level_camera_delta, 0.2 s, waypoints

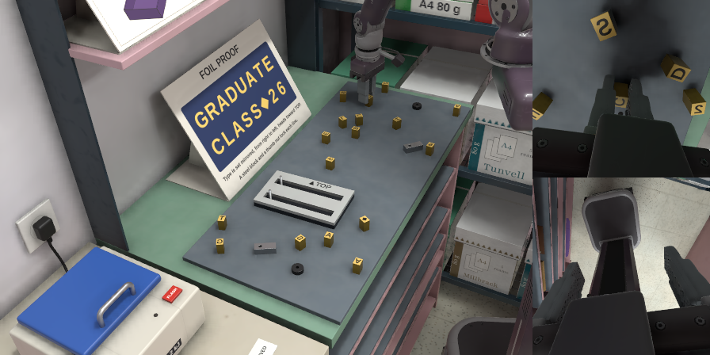R 752 631 1216, 0 100 0, 99 0 -12, 94. L 221 886 1484, 0 100 0, 69 0 73, 17. Base. Camera 1783, -4 61 79, 100 7 0

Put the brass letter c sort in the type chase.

R500500500500500500500 L500484500500500500483 B500500500
